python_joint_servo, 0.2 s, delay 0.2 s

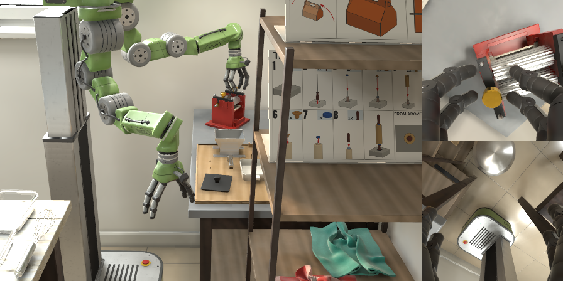R joints 52 -28 77 55 134 129 -138, 315 -492 87, 0 0 -100, -76 -65 0, 126, tips 18 -74 147, 18 74 147, -18 74 147, -18 -74 147. L joints 30 18 66 17 51 -123 53, 565 438 170, 9 -10 -99, -77 -64 -1, 38, tips 18 27 146, 18 -27 147, -18 -27 147, -18 27 146. Torso joints 813. Base. Camera 429 -1801 869, 1 92 -40, 100 0 2
right.servo_j([0.903, -0.496, 1.337, 0.956, 2.338, 2.245, -2.413])
right.gripper.move(0.126)
right.move_thumb(0.018, -0.074, 0.147)
right.move_index(0.018, 0.074, 0.147)
right.move_middle(-0.018, 0.074, 0.147)
right.move_ring(-0.018, -0.074, 0.147)
left.servo_j([0.526, 0.321, 1.146, 0.293, 0.883, -2.142, 0.932])
left.gripper.move(0.038)
left.move_thumb(0.018, 0.027, 0.146)
left.move_index(0.018, -0.027, 0.147)
left.move_middle(-0.018, -0.027, 0.147)
left.move_ring(-0.018, 0.027, 0.146)
torso.move(0.813)
base.move(0.000, 0.000, 0.000)

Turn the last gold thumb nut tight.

right.servo_j([0.903, -0.499, 1.349, 0.954, 2.330, 2.258, -2.422])
left.servo_j([0.507, 0.250, 1.236, 0.288, 0.736, -2.017, 1.710])
left.gripper.move(0.030)
left.move_thumb(0.018, 0.022, 0.146)
left.move_index(0.018, -0.021, 0.147)
left.move_middle(-0.018, -0.021, 0.147)
left.move_ring(-0.018, 0.022, 0.146)
torso.move(0.809)
